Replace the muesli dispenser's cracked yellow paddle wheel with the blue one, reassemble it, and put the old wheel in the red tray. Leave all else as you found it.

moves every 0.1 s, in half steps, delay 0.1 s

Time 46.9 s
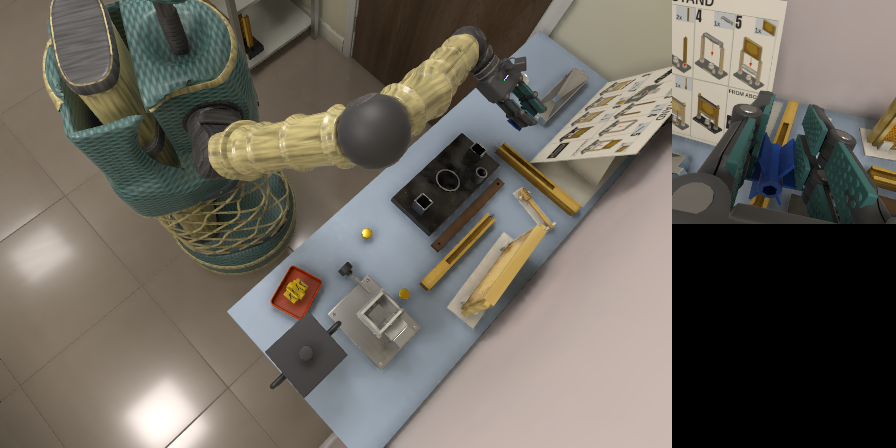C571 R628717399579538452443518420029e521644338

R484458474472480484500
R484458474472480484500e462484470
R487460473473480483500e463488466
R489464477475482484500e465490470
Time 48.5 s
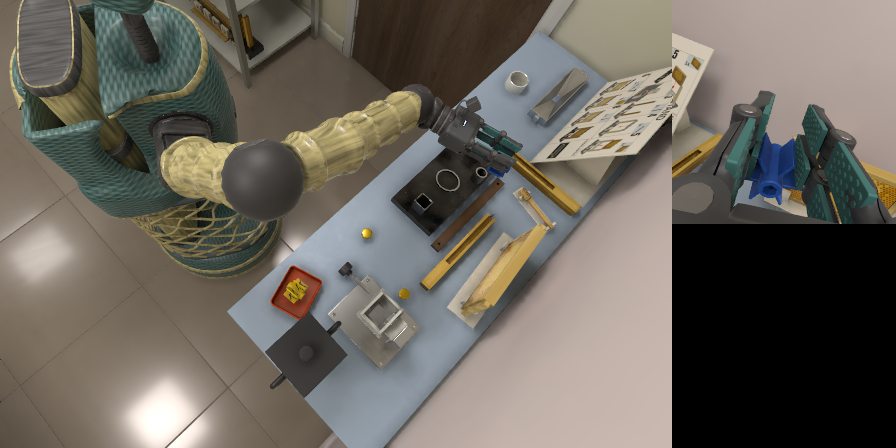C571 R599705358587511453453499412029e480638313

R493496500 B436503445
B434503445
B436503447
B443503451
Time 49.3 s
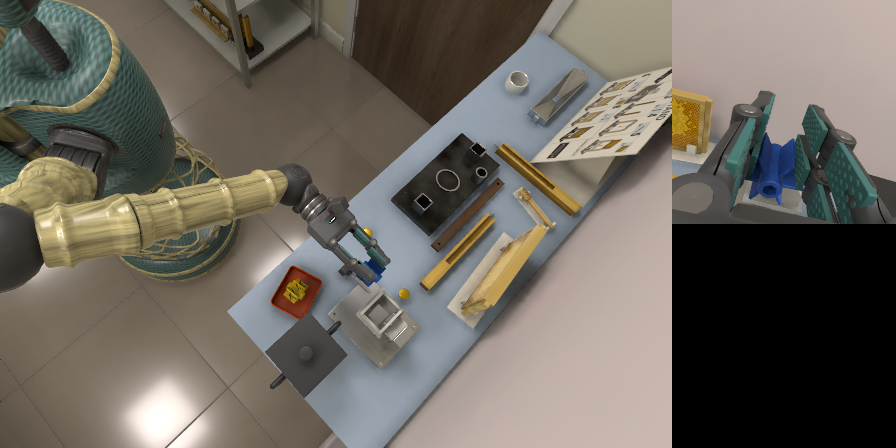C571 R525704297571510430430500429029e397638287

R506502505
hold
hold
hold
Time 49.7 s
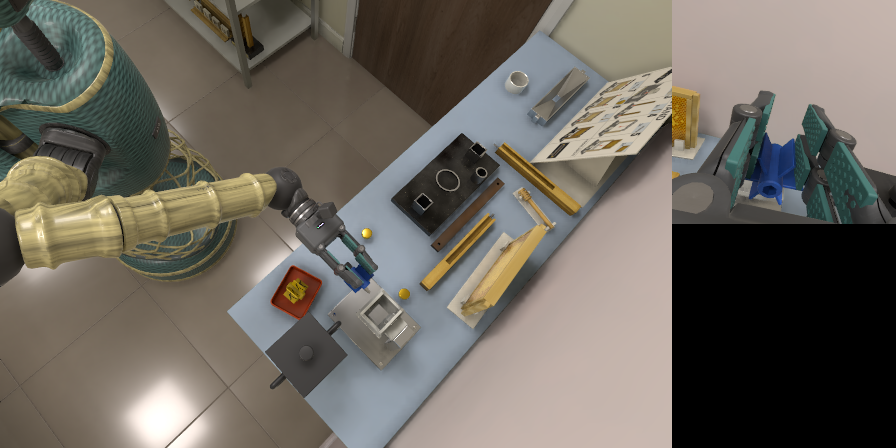C571 R522705296570511429429499430029e390638286

hold
hold
hold
hold
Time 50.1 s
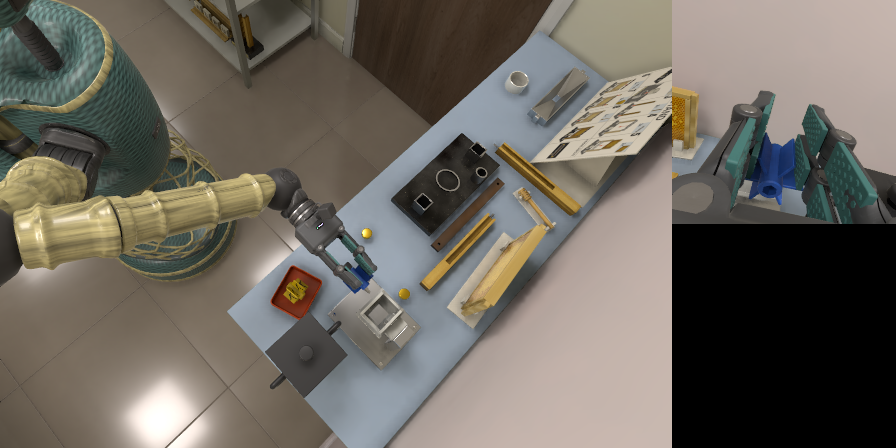C571 R522704295570511429429500430029e390638286

R510502490 B500500500
R523508479501500498500
R539514467502500497500
R549518457502498497500e529528481
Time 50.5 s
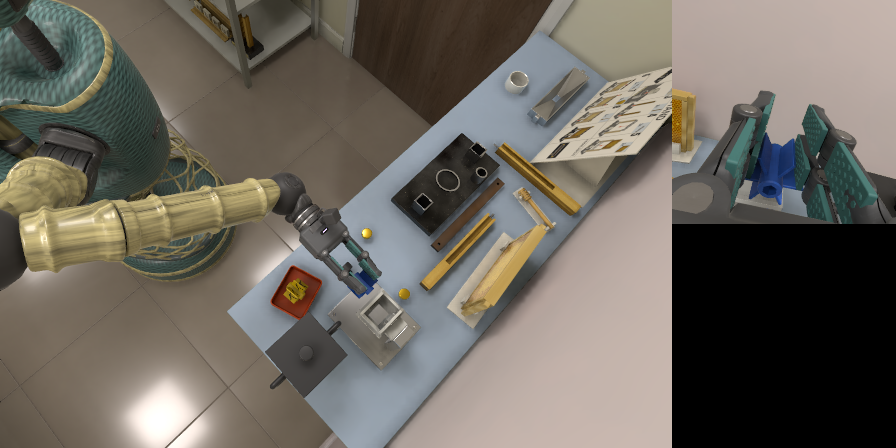C571 R525705292570510429429501430029e391639286

R551522453502498497500e530534475
R547526455502498497500e530532480
R531534471e529526487
R513540489500500497500e526520492
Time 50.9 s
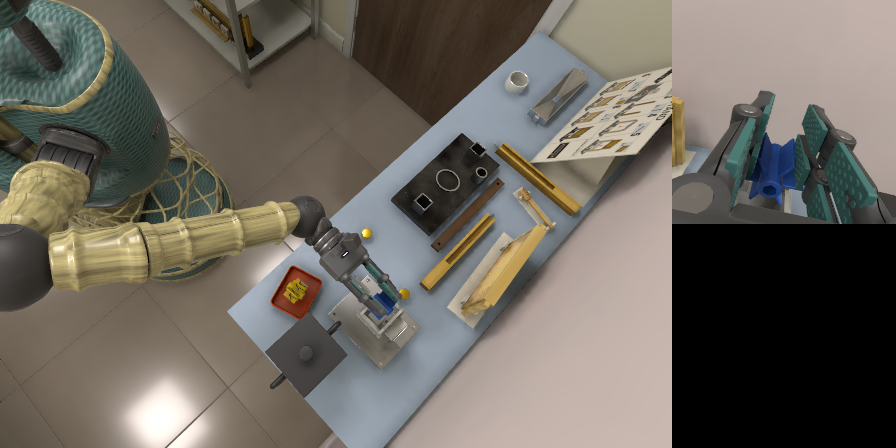C571 R535711282570510430429503429029e397645282

R503534500e519514494
R502524501
R500510500
R499502502
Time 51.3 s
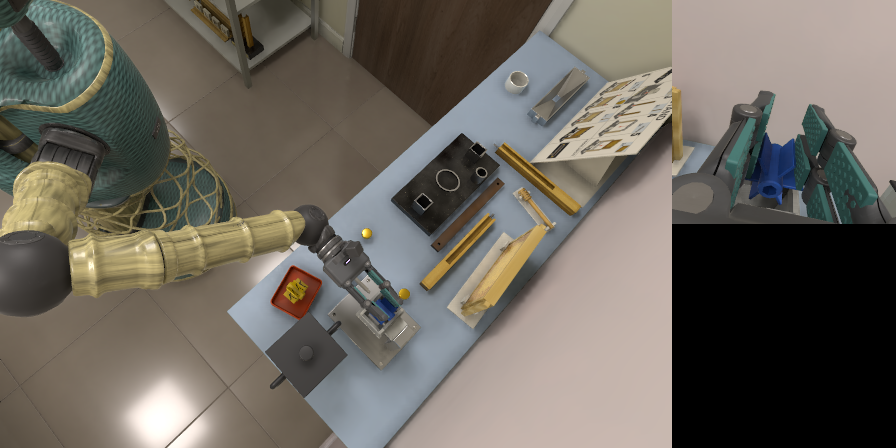C571 R536717282571509430429504429029e402648281

hold
hold
R502502501502498501500
R500502503
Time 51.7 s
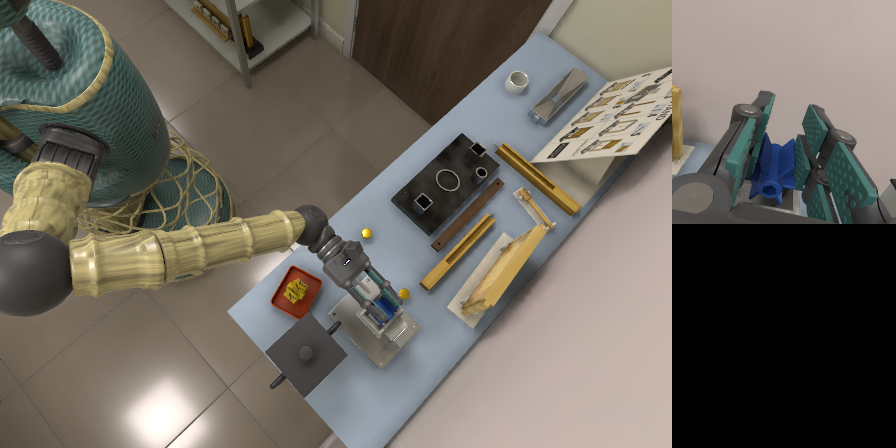C571 R536718282571510430429504429029e402648281

R500504503
R500508503
R502514501
R500518500
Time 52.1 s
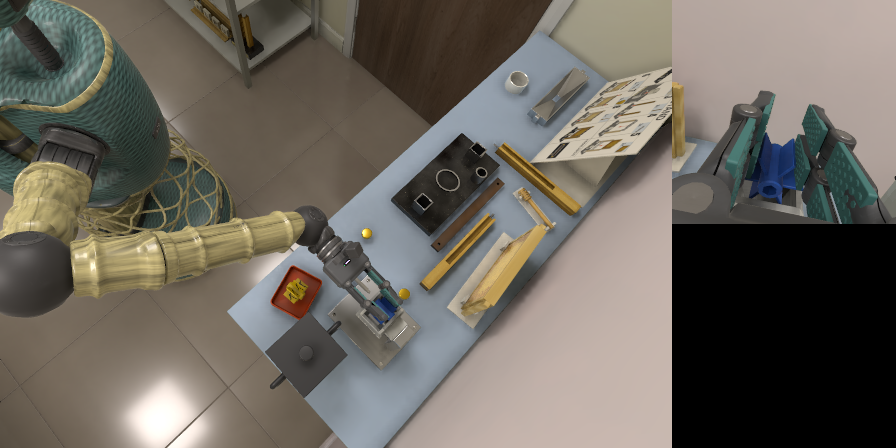C571 R536719282571510430430504429029e402649280

R499522502
R499522502
R499520502e508512493
R500516500
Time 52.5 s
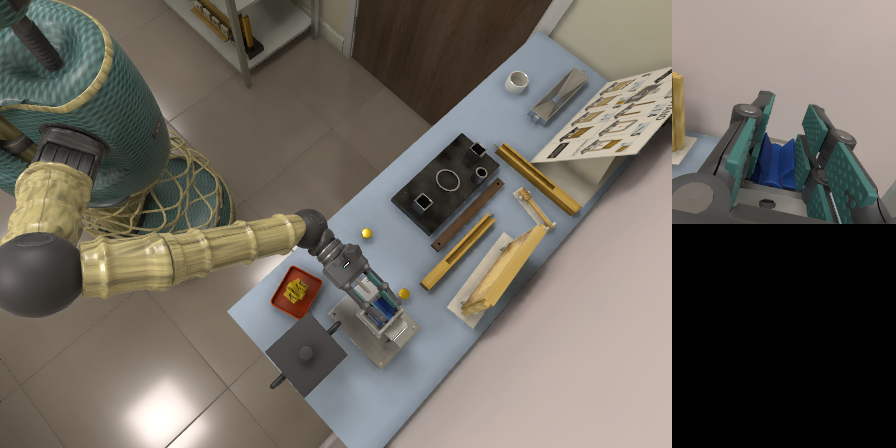C571 R536724282571510430430504429029e405651280

hold
hold
hold
R499500502500500500517
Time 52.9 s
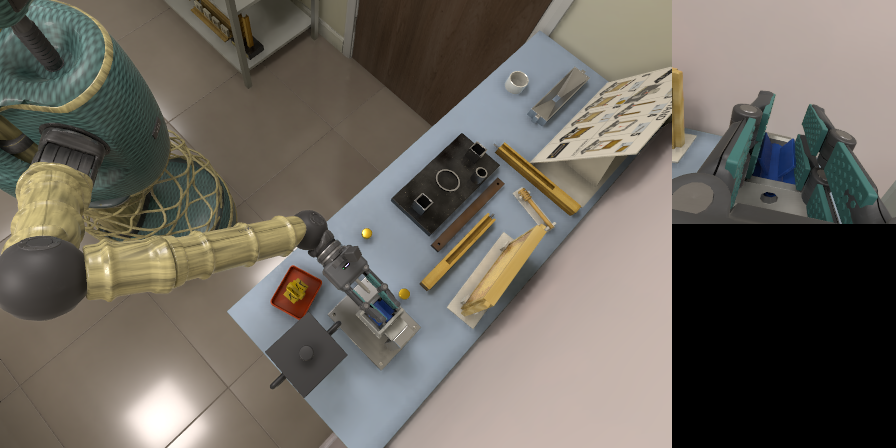C571 R536725282571510430430504429029e405652280

hold
hold
hold
hold
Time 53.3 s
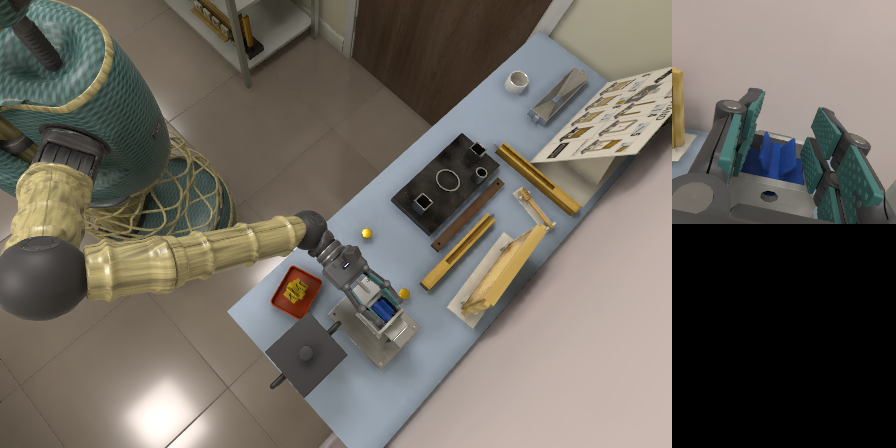C571 R536726282571510430430504429046e405652280

hold
hold
R489494512500500500510
R477490525
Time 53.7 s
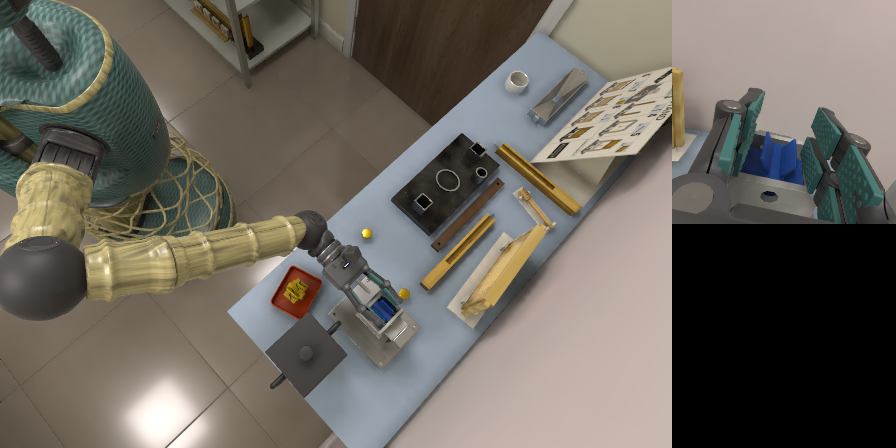C571 R536725283571510430430504429049e405651280

R463482540
R456482550502500501500e477478508
R462504552507500508500e486486505
R474532550513500517500e498494506
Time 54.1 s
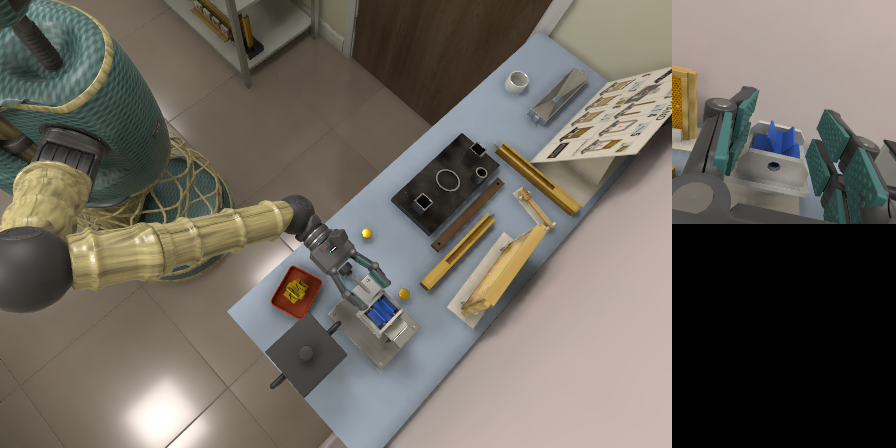C571 R528723291571512431430504429056e402648282

R481558550518500523500e508500506
R480570552521498525500e515504503
R477576552523498526500e519508501
R477578552522498528500e520512500
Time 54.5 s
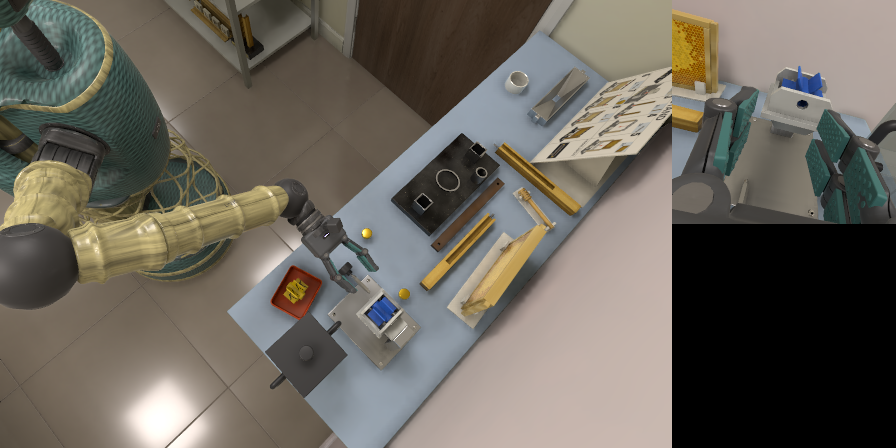C571 R523735302568532434430502429056e403647283

R478576551520498527500e520514500
R480566545520498524500e520514500
R484552535516498519500e516512499
R488536526511498513500e511508498
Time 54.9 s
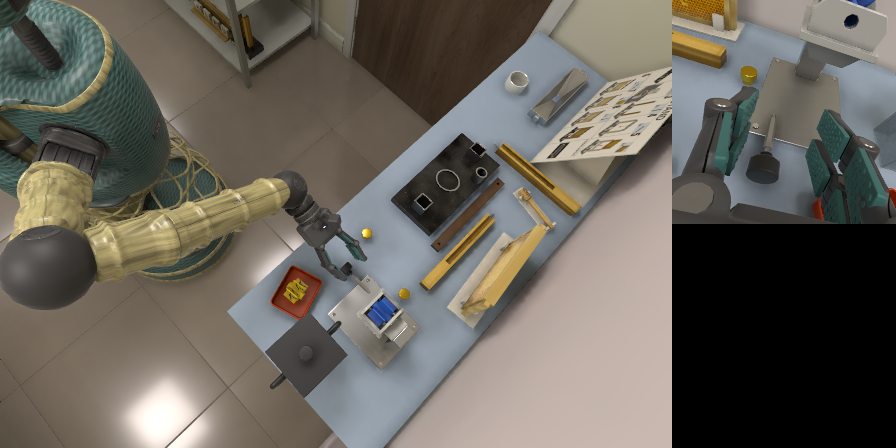C571 R519751312561553441431500428056e408650283

R493520512507500508500
hold
hold
hold
